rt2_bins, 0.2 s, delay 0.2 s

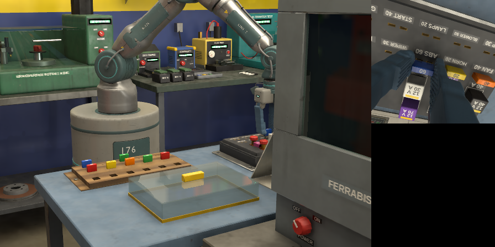R 514 357 70, -1 0 -100, 1 100 0, 28. Base. Camera 1811 -702 499, -85 48 -24, 49 87 0

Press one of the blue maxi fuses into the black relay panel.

0 128 128 124 128 128 128 255 128 128 128
